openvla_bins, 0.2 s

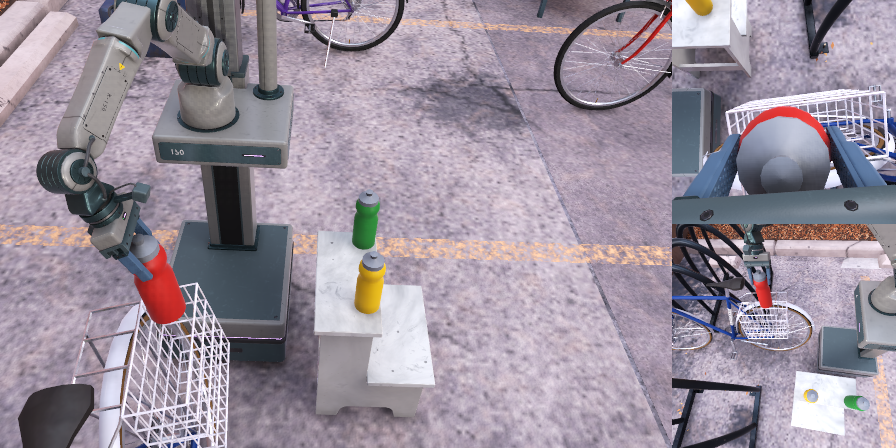R -349 64 1065, 37 66 66, 7 68 -73, 71. Camera 1787, 6 -73 -68

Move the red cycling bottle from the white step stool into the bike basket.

117 145 126 128 125 123 156
